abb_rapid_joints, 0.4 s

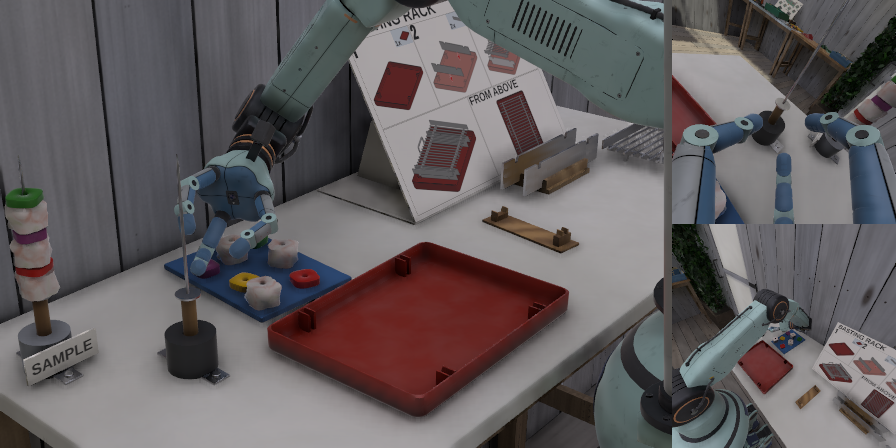R joints -3 57 76 60 93 -52, 467 247 106, -46 85 -27, 88 47 -4, 51, tips 0 -34 147, 29 17 147, -29 17 147. Torso joints 287. Base. Camera -360 940 618, 61 -67 -41, -74 -67 -1
MoveAbsJ [-3.3,56.8,75.7,60.4,93.2,-51.9], vmax, fine, tool0;
g_MoveTo 51.4;
Set_thumb [0.0,-34.0,146.5];
Set_index [29.2,16.9,146.5];
Set_middle [-29.0,16.5,147.0];
Set_torso [286.5];
Set_base [0.0,0.0,0.0];

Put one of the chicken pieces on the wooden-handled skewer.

MoveAbsJ [-1.3,45.7,81.6,50.7,82.9,-44.1], vmax, fine, tool0;
g_MoveTo 52.5;
Set_thumb [0.0,-34.0,146.4];
Set_index [29.8,17.4,146.5];
Set_middle [-29.7,16.8,146.9];
Set_base [-0.1,0.0,0.0];
